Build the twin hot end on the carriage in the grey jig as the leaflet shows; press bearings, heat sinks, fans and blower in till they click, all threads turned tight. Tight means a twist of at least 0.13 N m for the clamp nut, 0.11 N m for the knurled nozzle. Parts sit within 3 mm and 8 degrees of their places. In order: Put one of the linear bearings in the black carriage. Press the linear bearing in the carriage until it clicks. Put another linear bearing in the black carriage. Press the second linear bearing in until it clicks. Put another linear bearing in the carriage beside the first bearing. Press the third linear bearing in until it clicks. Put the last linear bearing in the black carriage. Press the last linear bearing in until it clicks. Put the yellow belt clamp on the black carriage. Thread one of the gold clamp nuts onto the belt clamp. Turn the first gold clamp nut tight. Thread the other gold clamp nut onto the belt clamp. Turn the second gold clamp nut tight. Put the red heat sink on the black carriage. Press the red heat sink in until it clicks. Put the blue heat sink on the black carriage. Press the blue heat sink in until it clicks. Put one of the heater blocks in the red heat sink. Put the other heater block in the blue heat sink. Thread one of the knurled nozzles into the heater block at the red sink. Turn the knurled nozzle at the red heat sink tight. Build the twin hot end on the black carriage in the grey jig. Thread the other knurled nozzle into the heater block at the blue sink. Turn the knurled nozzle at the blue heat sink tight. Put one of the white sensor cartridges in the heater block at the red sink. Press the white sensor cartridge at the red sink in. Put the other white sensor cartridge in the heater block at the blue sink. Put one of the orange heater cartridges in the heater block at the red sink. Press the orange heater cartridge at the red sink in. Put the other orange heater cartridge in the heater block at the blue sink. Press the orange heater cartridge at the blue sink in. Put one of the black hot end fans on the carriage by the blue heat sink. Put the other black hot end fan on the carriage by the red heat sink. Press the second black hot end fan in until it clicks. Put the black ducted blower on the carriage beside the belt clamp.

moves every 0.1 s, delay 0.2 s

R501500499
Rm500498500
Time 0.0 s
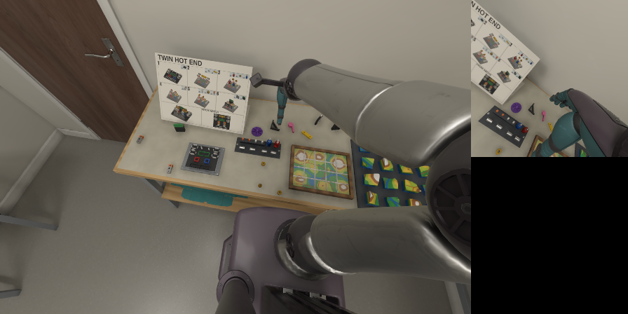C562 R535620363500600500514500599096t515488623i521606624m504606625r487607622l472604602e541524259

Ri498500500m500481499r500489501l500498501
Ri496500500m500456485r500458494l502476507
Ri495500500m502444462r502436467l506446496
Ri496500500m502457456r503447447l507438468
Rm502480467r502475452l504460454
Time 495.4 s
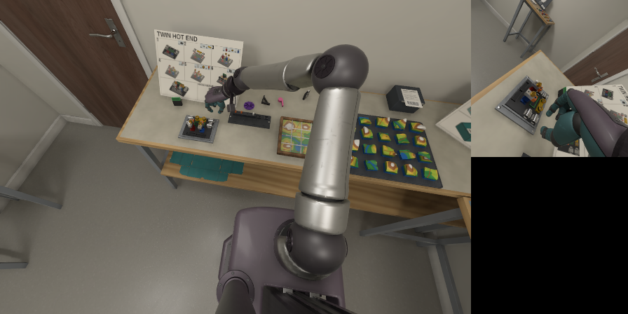C562 R480667396497599513402495518011t514529625i515565626m507543575r491540566l479539560e555566331

R559509518507499500500e535513497
R560510518507499500500e535515497
R556515517506500499500e534520498
R551520515506500499500e532524499
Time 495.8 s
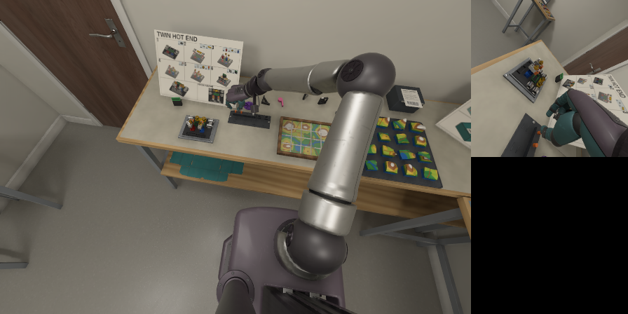C562 R504671404498597523402494517010t515530625i515565626m507543575r491540566l479539560e568569330

R537525511505500499500
R522527506504500500500
R508520502
Rt500501500
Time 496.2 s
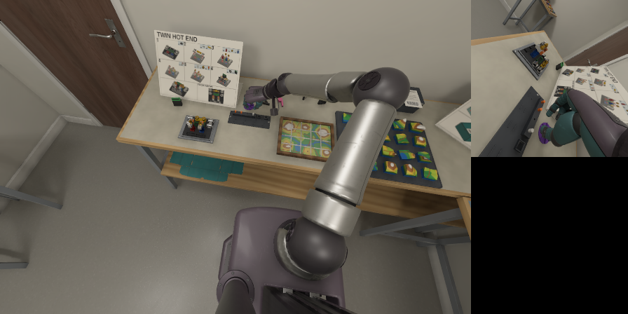C562 R522678410499595530401494516010t515530625i515565626m507543575r491540566l479539560e580577329

hold
hold
hold
hold
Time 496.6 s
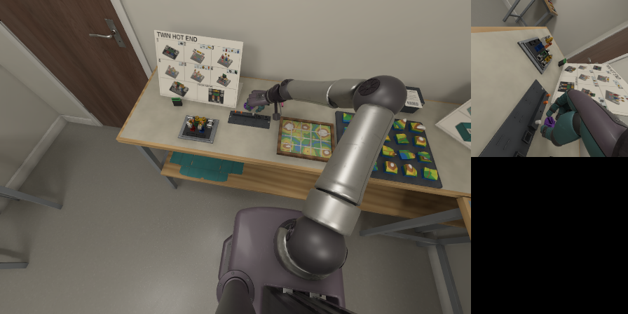C562 R524683411499595532401493516009t515531625i515565626m507543575r491540566l479539560e582582330

R500505499500500499500
R500511499
R500514498
R500511499
R500507499
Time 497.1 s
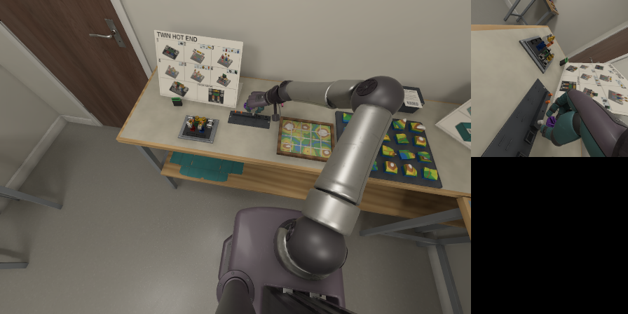C562 R524686411500595531401494516009t515531625i515565626m507543575r491540566l479539560e582583331

hold
hold
hold
Rt500505500i501495500
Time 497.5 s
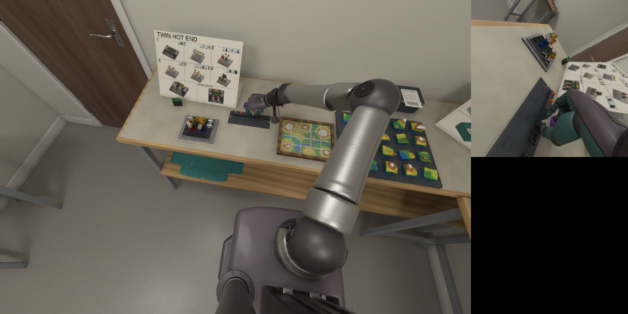C562 R524688411500595531401494516009t515531625i515565626m507543575r491540566l479539560e582585331

hold
Rt500505500i501495500
Rt500505500i500495500
Rt500505500i500495500
Rt500500499i500494500
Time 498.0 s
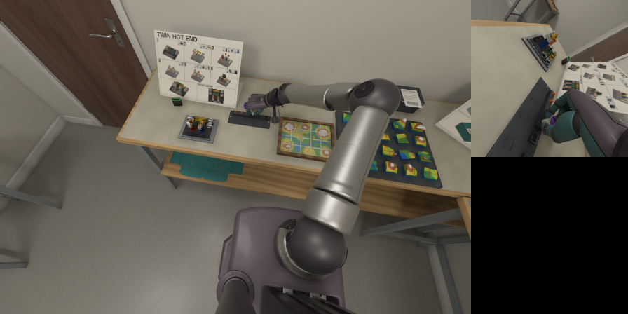C562 R524688411500595531401494516001t515536625i516560626m507543575r491540566l479539560e582585331

Rt500502499i500496499
Rt500506498i501493497m500500499l500500499
Rt501512497i502491496m500500497r500500497l500500497
Rt501515496i502489496
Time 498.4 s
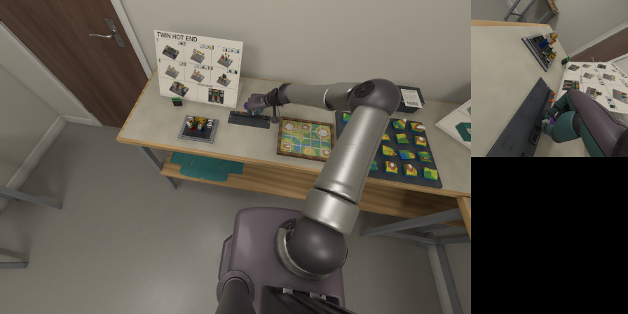C562 R524688411500595531401494516000t515536625i516556626m507543575r491540566l479539560e582585331

Rt502513496i502488496m500500497l501500497
Rm500500497r500500497l501501498
Rm500500497l501501498
Rm500500497r499500497l500500498
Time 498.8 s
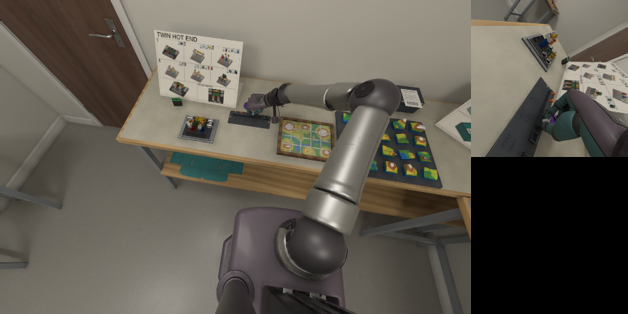C562 R524688411500595531401494516000t515538624i516557626m507544571r491540563l479539557e582585331

Rm500500497r499500497l500500498
R499499499
Rm500500497r500501497l500501498
hold
Rm500500497l500501498
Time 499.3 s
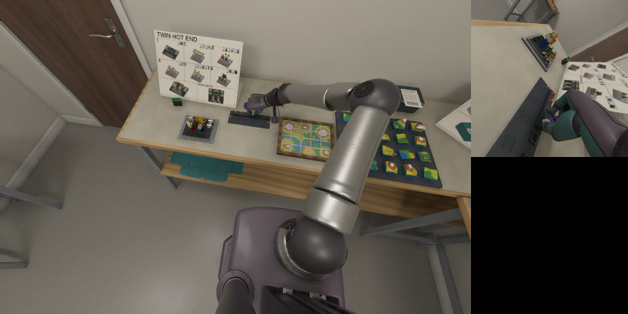C562 R524688411500595531401494516000t515538625i516556626m507544567r490540559l479540554e582585331

hold
Rm500501498r500502499
R500496499
R500492499
R500486499
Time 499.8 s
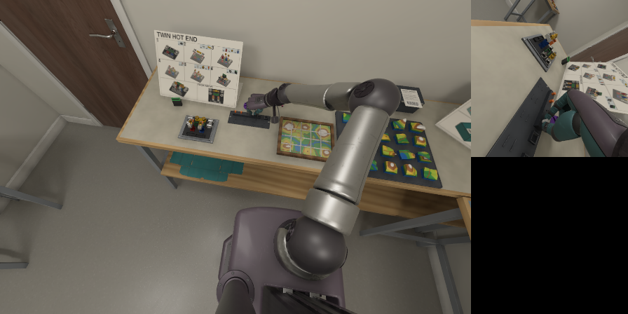C562 R524688411500595531401494516000t515538625i516556626m507544564r490542556l478541551e582585331

R500483499
R498479498
R494475496501500500500
R483473490
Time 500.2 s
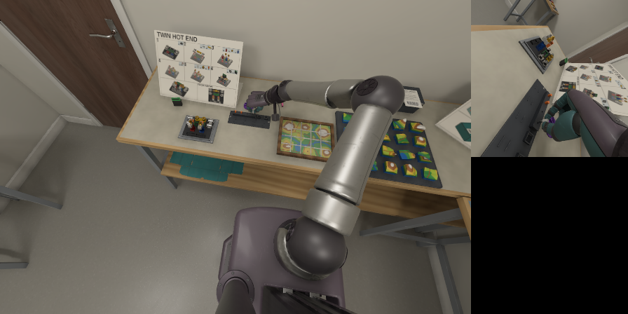C562 R523684411500595532401494516000t515538625i516556626m507545563r490542556l478541551e581582330

R468473484502500500500
R454477477502500500500
R446482474503500500500
R443485472503500500500
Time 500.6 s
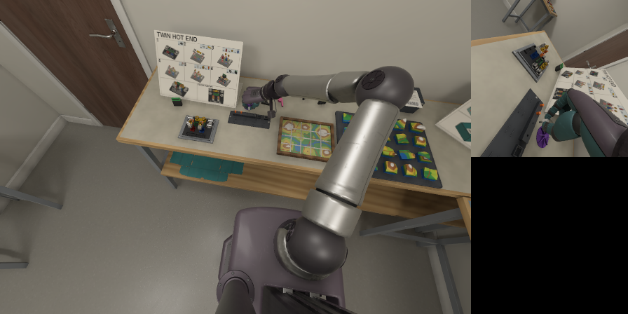C562 R516674408500594533401494516000t515538625i516556626m507545563r490542556l478541551e579575328

R443487472503500500500
R443487472503500500500
R443487472503500500500
R442488472503500500500
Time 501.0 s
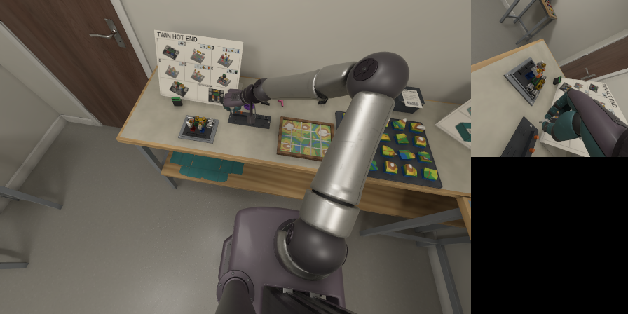C562 R496669398500593536401494516000t515538625i516556626m507545563r490542556l478541551e570567327

R442488472503500501500
R444494472503500501500
R449503474503500500500
R460513480
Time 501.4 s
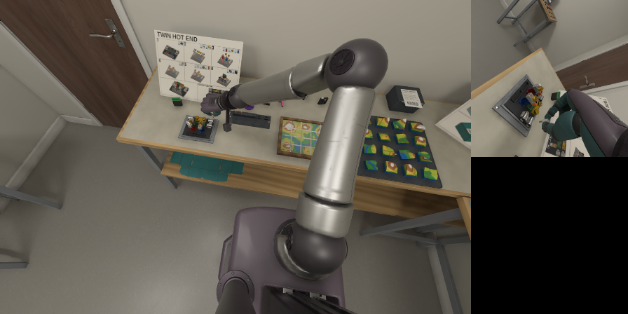C562 R474665389500592540401493515000t515538625i516556626m507545563r490542556l478541551e556560327

R477520488502500500500
R491519494
hold
hold
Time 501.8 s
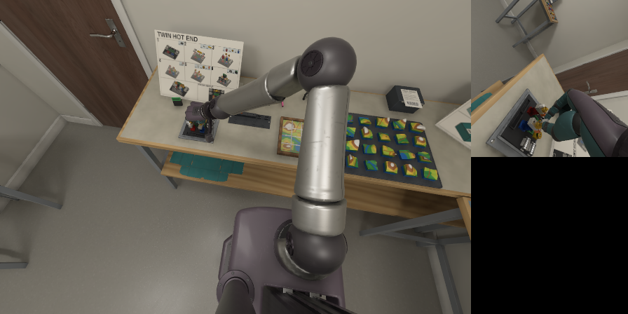C562 R462669383500591542401493515000t515538625i516556626m507545563r490542556l478541551e544560328

hold
hold
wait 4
R502499499
hold
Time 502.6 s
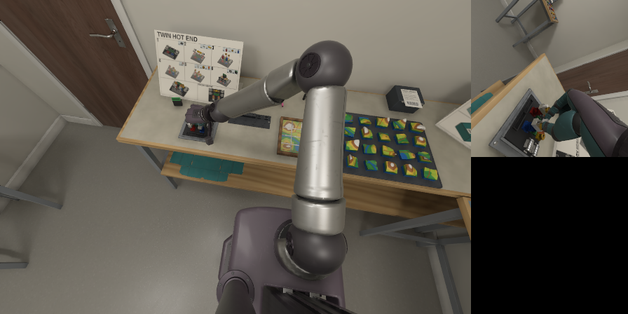C562 R461672383500591542401493515000t515538625i516556626m507545563r490542556l478541551e544563330

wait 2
R501500500
R500501500500501501500
hold
R501500499
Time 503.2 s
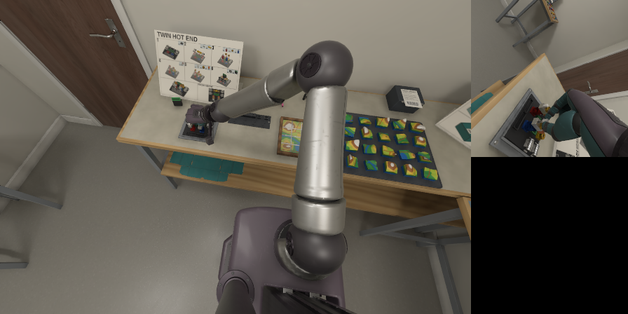C562 R462672383500591542401493515000t515538625i516556626m507545563r490542556l478541551e544563330

hold
hold
hold
R500500499
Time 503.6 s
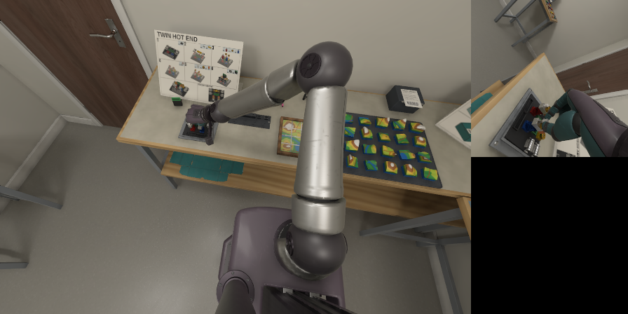C562 R462673383499591542402492516000t515538625i516556626m507545563r490542556l478541551e544564330

R500502499
hold
R501502499
R501500501496500501500
R502500502492500502500
